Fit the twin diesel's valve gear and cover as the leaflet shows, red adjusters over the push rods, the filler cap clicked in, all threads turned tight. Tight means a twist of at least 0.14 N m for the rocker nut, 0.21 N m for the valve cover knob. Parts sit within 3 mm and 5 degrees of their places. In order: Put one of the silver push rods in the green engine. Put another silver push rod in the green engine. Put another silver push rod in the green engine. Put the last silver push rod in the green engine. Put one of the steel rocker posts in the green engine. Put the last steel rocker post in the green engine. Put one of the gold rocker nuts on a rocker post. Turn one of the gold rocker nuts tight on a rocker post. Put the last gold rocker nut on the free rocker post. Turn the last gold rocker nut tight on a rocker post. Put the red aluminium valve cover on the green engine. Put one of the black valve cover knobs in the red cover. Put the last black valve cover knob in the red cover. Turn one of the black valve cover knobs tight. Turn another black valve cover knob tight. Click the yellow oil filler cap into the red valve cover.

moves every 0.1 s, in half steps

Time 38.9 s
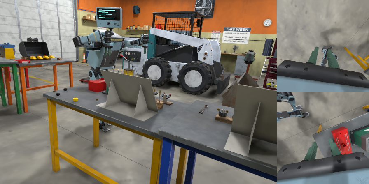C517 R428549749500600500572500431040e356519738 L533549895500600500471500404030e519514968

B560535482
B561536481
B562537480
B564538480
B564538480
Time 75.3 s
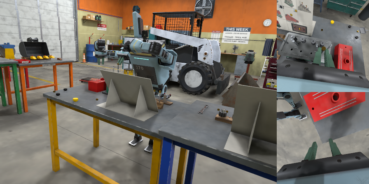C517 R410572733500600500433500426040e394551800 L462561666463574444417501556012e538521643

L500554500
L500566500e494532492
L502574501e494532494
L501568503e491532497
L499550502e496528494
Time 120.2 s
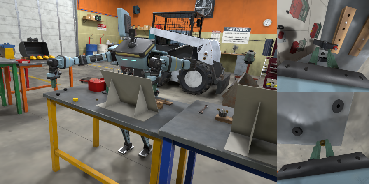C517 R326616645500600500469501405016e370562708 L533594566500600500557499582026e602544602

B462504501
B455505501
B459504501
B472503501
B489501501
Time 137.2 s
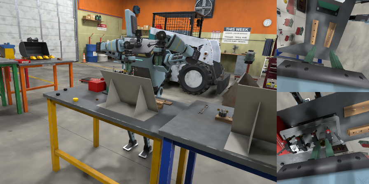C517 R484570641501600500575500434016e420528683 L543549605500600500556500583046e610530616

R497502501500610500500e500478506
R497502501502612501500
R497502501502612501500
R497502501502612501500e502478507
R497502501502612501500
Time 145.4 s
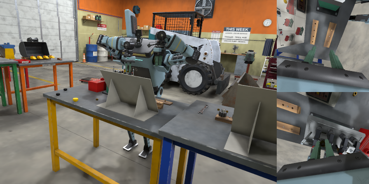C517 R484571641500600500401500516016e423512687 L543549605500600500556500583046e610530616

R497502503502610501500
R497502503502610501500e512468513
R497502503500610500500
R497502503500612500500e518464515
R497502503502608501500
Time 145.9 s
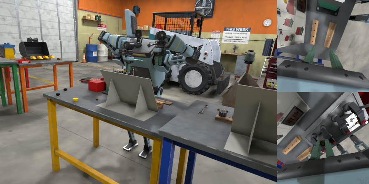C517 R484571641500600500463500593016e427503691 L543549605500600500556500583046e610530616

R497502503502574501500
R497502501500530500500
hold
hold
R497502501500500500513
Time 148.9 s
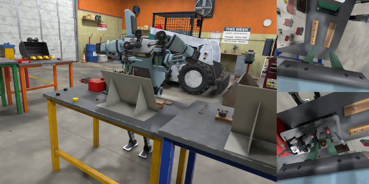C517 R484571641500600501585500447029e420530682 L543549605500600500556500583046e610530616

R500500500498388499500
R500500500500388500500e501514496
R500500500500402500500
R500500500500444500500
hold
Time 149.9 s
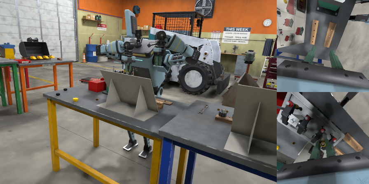C517 R484571641500600501595499532017e420533681 L543549605500600500556500583046e610530616

R500500500500502500500
R500500500500534500500
R500500500500578500500e499486504
R498500499500604500500
R498500499500610500500
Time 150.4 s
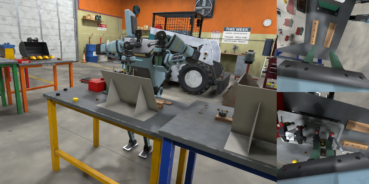C517 R484571641501600500597499474017e420531682 L543549605500600500556500583046e610530616

R498500499500610500500e501480504
R498500499500610500500
R498500499502612501500
R497500501502612501500e502476505
R497500501500612500500
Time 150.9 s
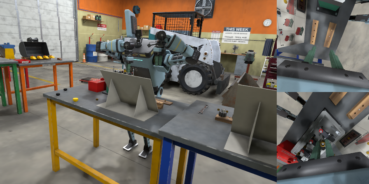C517 R484571641501600500527500404016e420526683 L543549605500600500556500583046e610530616

R497500501502612501500
R497500501502612501500e499478508
R497500501502610501500
R497500501502612501500e504474508
R497500501502612501500
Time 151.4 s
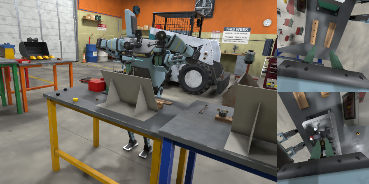C517 R484571641500600500430500428016e421520685 L543549605500600500556500583046e610530616

R497500501502612501500e503474510
R497500503502612501500
R497500503502612501500e505472510
R497500503502610501500
R497500503502610501500e509470512
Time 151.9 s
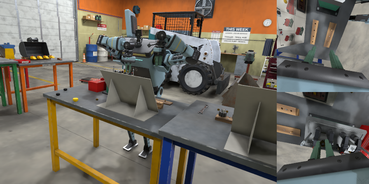C517 R484571641500600500403500524016e422513687 L543549605500600500556500583046e610530616

R497502503502610501500
R497502503502612501500e512466513
R497502503500612500500
R497502503500612500500
R497502503502610501500e517468512
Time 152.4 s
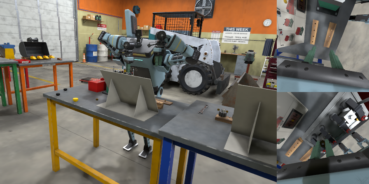C517 R484571641500600500472500596016e426505690 L543549605500600500556500583046e610530616

R497502501502578501500
R497502501500534500500
hold
hold
R497502501502498501513
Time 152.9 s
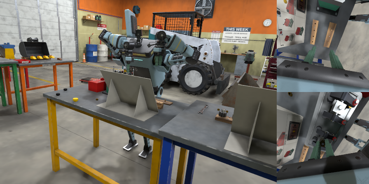C517 R484571641500600500497500600016e428502691 L543549605500600500556500583046e610530616

hold
hold
hold
R500498500500498500500
R500498500500466500500
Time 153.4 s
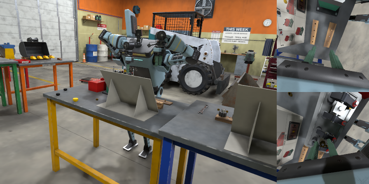C517 R484571641500600501493499600029e427502691 L543549605500600500556500583046e610530616

R500500500498422499500e486522493
R500500500500396500500
R502500501500390500500e485532488
R502500501500388500500
R500500500500390500500e489528490
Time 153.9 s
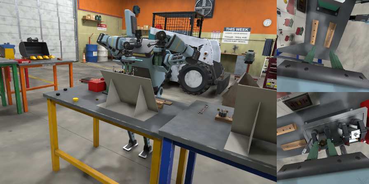C517 R484571641500600500414500550029e423510688 L543549605500600500556500583046e610530616

R500500500500390500500
R500500500500390500500
R500500500500388500500e493528491
R500500500500388500500
R500500500500388500500
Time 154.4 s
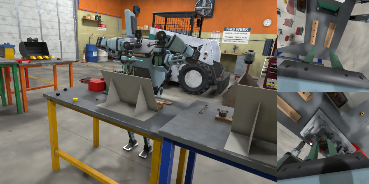C517 R484571641500600500413501451029e421518686 L543549605500600500556500583046e610530616

R500500500500390500500e496522492
R500500500500390500500
R502500501500390500500
R500502500499388502500e498524493
R501500498497388501500
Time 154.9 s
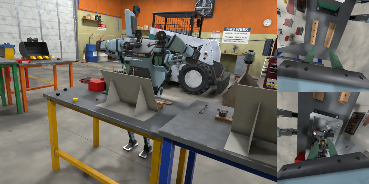C517 R484571641500600500498500400029e420524684 L543549605500600500556500583046e610530616

R502500501500388500500e499516496
R500500500500388500500
R500500500500388500500
R500500500500388500500e499518496
R500500500500390500500
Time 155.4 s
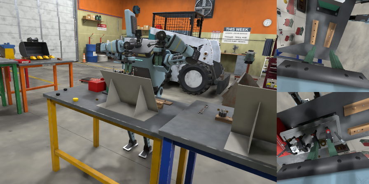C517 R484571641500600500585500448029e420530682 L543549605500600500556500583046e610530616

R500500500500390500500
R500502500500388500500e501514496
R500500500498390499500
R500500500498422499500
R500500500500466500500
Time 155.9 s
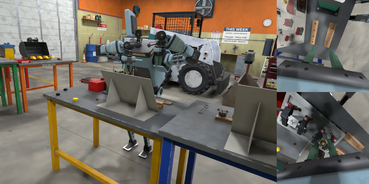C517 R484571641501600500595499531029e420534681 L543549605500600500556500583046e610530616

hold
hold
R500500500500502500471
hold
hold
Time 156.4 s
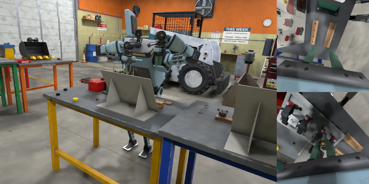C517 R484571641501600501595499531018e420534681 L543549605500600500556500583046e610530616

hold
hold
R500500500500532500500e497466509
R498500499500578500500e498452512
R498500499500604500500
R498500499500610500500
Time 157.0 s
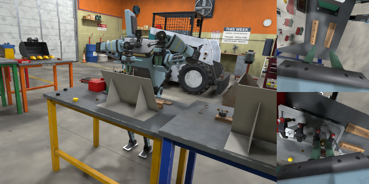C517 R484571641501600500599499485016e420528683 L543549605500600500556500583046e610530616

R498500499502610501500e502478505
R498500499502612501500
R497500501499614502500e502476507
R497500501499612502500
R497500501502610501500e504474508
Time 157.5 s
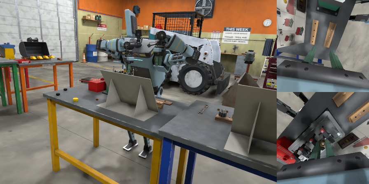C517 R484571641501600500537500407016e420522684 L543549605500600500556500583046e610530616

R497500501502608501500e502484505
R497500501502606501500
R497500501502608501500
R497500501502612501500e506474508
R497500503502612501500
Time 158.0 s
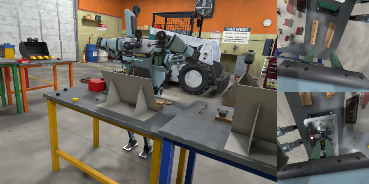C517 R484571641501600500441500419016e421517686 L543549605500600500556500583046e610530616

R497500503502612501500e505472510
R497500503502610501500
R497502503502612501500e511468510
R497502503502612501500
R497502503502610501500e512468513
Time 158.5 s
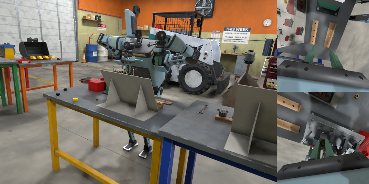C517 R484571641500600500400500510016e424509688 L543549605500600500556500583046e610530616

R497502503502612501500
R497502503502612501500e516466514
R497502503502610501500
R497502503502582501500
R497502503502540501500
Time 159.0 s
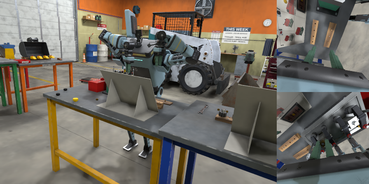C517 R484571641500600500449500586016e428502691 L543549605500600500556500583046e610530616

hold
hold
R497502503500502500522
hold
hold
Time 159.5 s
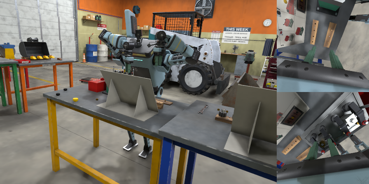C517 R484572641501600500454500589038e427501692 L542549605500600500556500583046e610530616

hold
R501496498
R493480495500494500500
R479472486500480500500e482516498
R450486467500454500500
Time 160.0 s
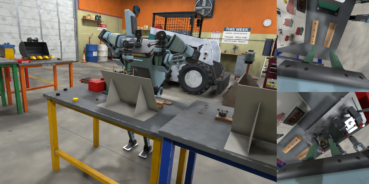C517 R482568640501600500448500586038e426502692 L543549605500600500556500583046e610530616

R424514452502430501500
R414542449499424502500
R420564451499426502500
R424576452500428500500e470564487
R424582452500428500500e476562489
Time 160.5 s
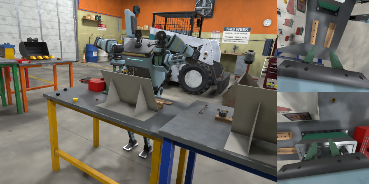C517 R461580627500600501407500536038e415519689 L543549605500600500556500583046e610530616

R422584451497428501500e481564489
R424584452499428502500e487568489
R424584452499428502500e495566485
R424584452500428500500e503566486
R424582452500430500500e512564485
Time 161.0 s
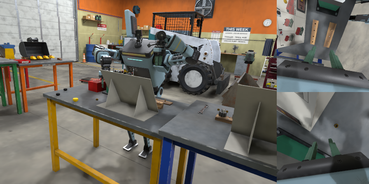C517 R440603614500600501405501470038e413537685 L543549605500600500556500583046e610530616

R427578453497432501500
R441568462497442501500
R458548470497458501500
R478522484499478502500
R494506494
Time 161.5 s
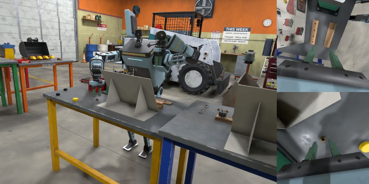C517 R426618606500600501427501432038e419550681 L543549605500600500556500583046e610530616

L500500500
hold
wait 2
R501498498
hold
hold
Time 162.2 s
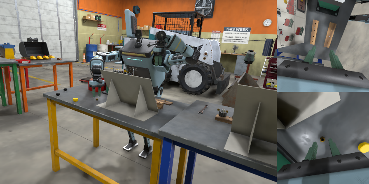C517 R426618605500600500427500431038e419550681 L543549605500600500556500583046e610530616

R501502498
R503514497498502499500
R503526497499504497500
R503530499
R501524498
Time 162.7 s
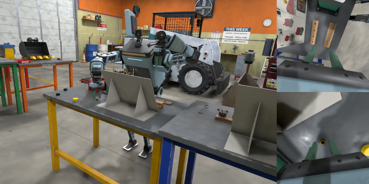C517 R426622605501600500426500433038e420553680 L543549605500600500556500583046e610530616

R500514500
hold
hold
hold
R500500500499500502462
R500502500
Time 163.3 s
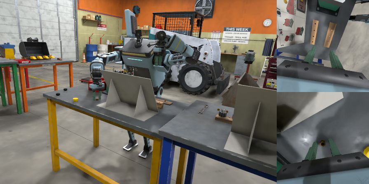C517 R426624605500600500426500433037e420554680 L543549605500600500556500583046e610530616

hold
R500502500
hold
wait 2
R502496501501498498500
R507474509501488498500
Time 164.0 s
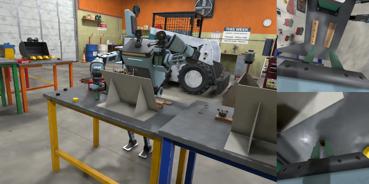C517 R426624605500600500426500432016e420554680 L543549605500600500556500583046e610530616

R512446521500472500500e465458515
R522426540500446500500e450440529
R534418554502424501500e449436535
R540416561502414501500e453444538
R541418563502412501500e459450538
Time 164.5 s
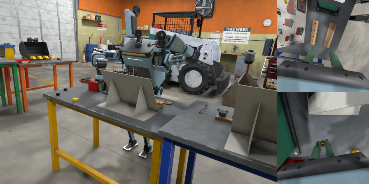C517 R433605615500600499472499404016e408540688 L543549605500600500556500583046e610530616

R539420563503412499500e466452535
R540418561503412499500e476452532
R539422563503412499500e479462529
R539420563500410500500e481462529
R539420563500412500500e487464525
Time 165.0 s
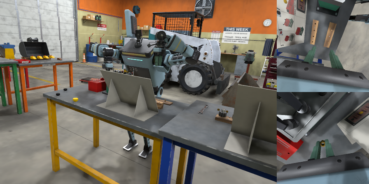C517 R444584632500600499552499414016e401528697 L543549605500600500556500583046e610530616

R542422561502412501500e493466521
R542428561503410499500e493472519
R540438561503412499500e495480515
R540458561502412501500e496486511
R540476561502414501500e495496507
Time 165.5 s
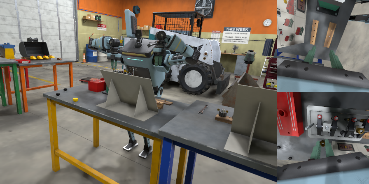C517 R455567649500600499598500480016e399521702 L543549605500600500556500583046e610530616

R538494556501420498500e494506504
R530508547501432498500
R518510528502460501500
R505504510502486501500
R502500501
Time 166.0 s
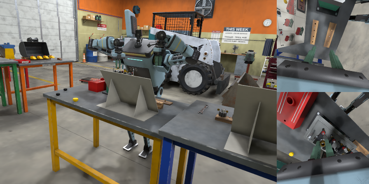C517 R461567659500600500596500529016e398523702 L543549605500600500556500583046e610530616

hold
R501500498
R503502491
R507504481
R504506482
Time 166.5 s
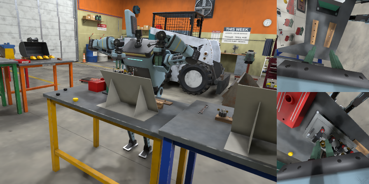C517 R462568657500600500596500528016e400523701 L543549605500600500556500583046e610530616

R501506490
R501508496499500497500
R500510500
R500508500
R500506500
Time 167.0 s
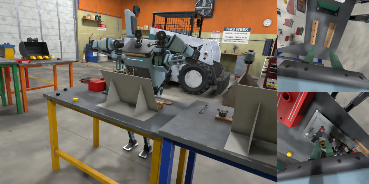C517 R462570656501600500596499528016e399525700 L542549605500600500556500583046e610530616

hold
R500502500500508500500
R501502498499544502500e503484503
R501502498499582502500
R501502498500600500500e504474508
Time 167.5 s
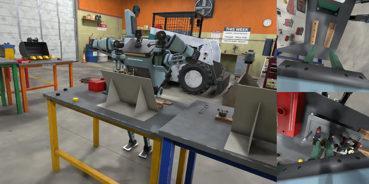C517 R462570656500600500599500488016e400523701 L543549605500600500556500583046e610530616

R500502500500602500500
R500502500500604500500
R498502499502604501500e508472507
R498502499502604501500
R498502499502602501500
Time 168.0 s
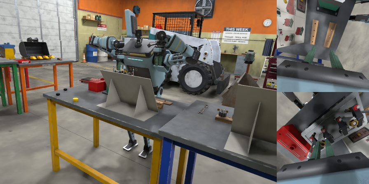C517 R462570656500600500547500412016e401516703 L543549605500600500556500583046e610530616

R498502499502604501500e513470507
R498502499502604501500
R498502499501604503500
R498502499501604503500e514468509
R497502501502604501500
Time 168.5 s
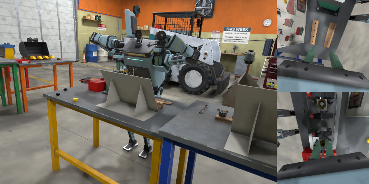C517 R463570656500600500453500412016e404508705 L543549605500600500556500583046e610530616

R497502501502602501500e516468510
R497502501502602501500
R497502501502604501500e506490502
R497502501502604501500
R497502501502602501500e501502498
